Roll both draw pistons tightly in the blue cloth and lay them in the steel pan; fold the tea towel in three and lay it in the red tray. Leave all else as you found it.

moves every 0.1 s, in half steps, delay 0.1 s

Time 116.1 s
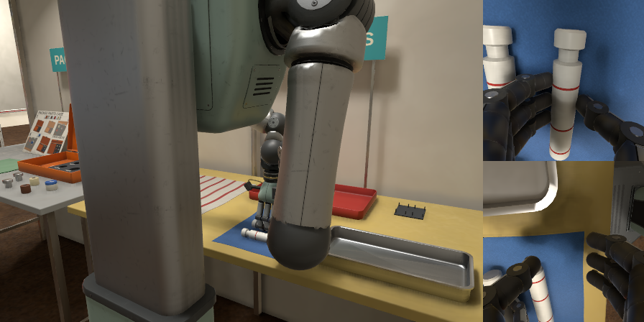C514 R529605459500600500445500416048t500467645i523532647m500532646r477532646e519560371 L520613496500600500554500584022t500521644i523482647m500482647r477482647e462508525

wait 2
Lt500489496i500506498m500506498r500506498
L498498499t500496499i500502499m500502499r500502499
L498496499t500501500i500499500m500499500r500499500
hold
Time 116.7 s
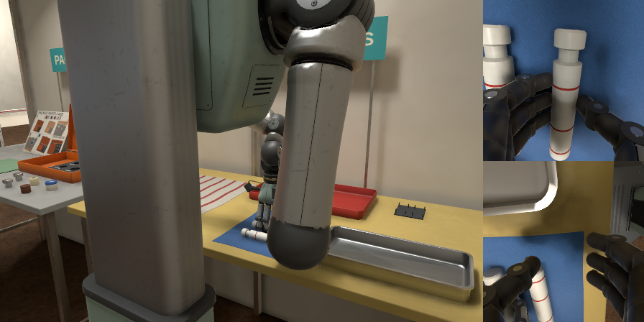C514 R529605459500600500445500416048t500467645i523532647m500532646r477532646e519560371 L520614496500600500554500584022t500521645i523481647m500481647r477481647e462508525

L498492499t500501500i500499500m500499500r500499500
L498484499i500499500m500499500r500499500
L493468499t500503500i500497500m500497500r500497500
L483456499t500507500i500493500m500493500r500493500
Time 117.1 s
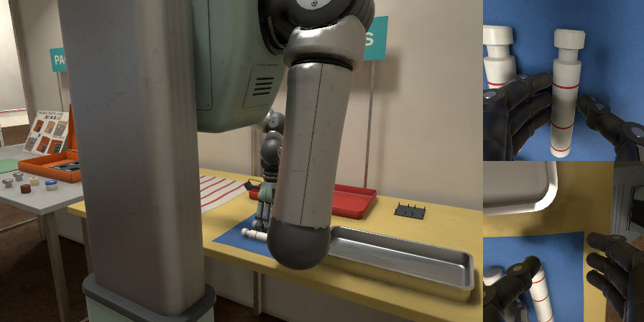C514 R529605459500600500445500416048t500467645i523532647m500532646r477532646e519560371 L520611496500600500554500584026t500523645i523480647m500480647r477480647e461507526

L454460498t500510500i500490500m500490500r500490500
L427472493500502500500t500509500i500491500m500491500r500491500
L410488489t500505500
L404500484500502500500
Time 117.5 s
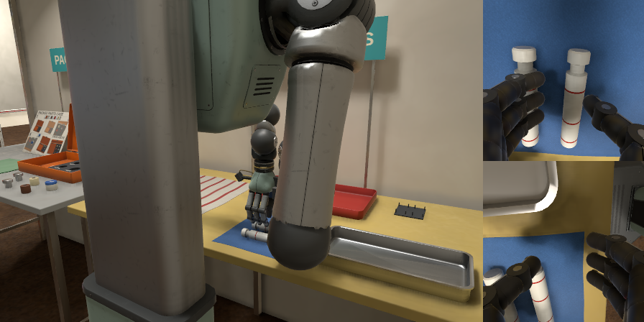C514 R530605459500600500445500416048t500467645i523532647m500532646r477532646e519560371 L511604496500600500554500584042t500531645i523471647m500471647r477471647e454504530

L403506478t500501500
L406506478500504500500
L420506483
L445504488e459496502
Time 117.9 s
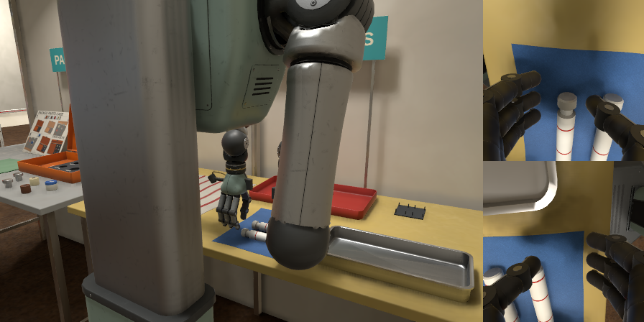C514 R529605459500600500445500416048t500467645i523532647m500532646r477532646e519560371 L488605491500600500556500583047t500533645i523468647m500468647r477468647e434505532

L471502491
L493500496
hold
hold
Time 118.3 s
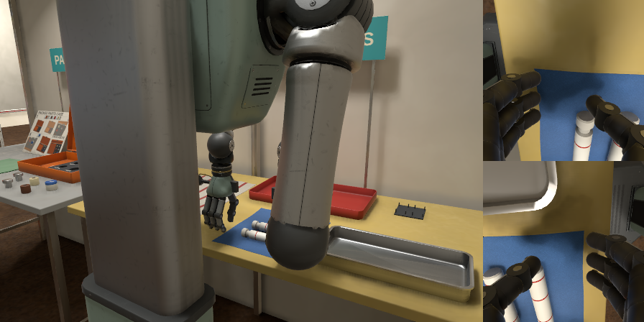C514 R529604459500600500445500416048t500467645i523532647m500532646r477532646e519560371 L483606490501600500556500583047t500533645i523468647m500468647r477468647e431504533

R498512499 L501510496
R497526500500502500500 L500522494
R499536502 L500530494
R500540503500502500500 L501532493
